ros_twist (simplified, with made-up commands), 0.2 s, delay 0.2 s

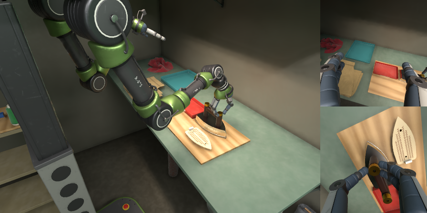R 630 -204 1041, -1 0 -100, -90 44 1, 22, tips 0 -20 145, 12 19 147, -12 19 147. L 549 223 1359, 82 0 -58, 0 -100 1, 126, tips 0 75 145, 12 -74 147, -12 -74 147. Base. Camera -109 -708 1646, 49 68 -55, 79 -61 -4

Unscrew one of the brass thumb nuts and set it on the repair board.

right_twist: {linear: {x: -0.002, y: -0.001, z: -0.002}, angular: {x: -0.01, y: 0.00, z: -2.08}}
right_gripper: {position: 0.021}
right_thumb: {thumb_x: 0.000, thumb_y: 0.018, thumb_z: 0.005}
right_index: {index_x: 0.000, index_y: -0.031, index_z: 0.000}
right_middle: {middle_x: 0.000, middle_y: -0.027, middle_z: 0.000}
left_twist: {linear: {x: 0.002, y: 0.001, z: -0.001}, angular: {x: 0.00, y: 0.00, z: 0.00}}
left_gripper: {position: 0.126}
left_thumb: {thumb_x: 0.000, thumb_y: 0.000, thumb_z: 0.000}
left_index: {index_x: 0.000, index_y: 0.000, index_z: 0.000}
left_middle: {middle_x: 0.000, middle_y: 0.000, middle_z: 0.000}
cmd_vel: {linear: {x: 0.000, y: 0.000}, angular: {z: 0.00}}
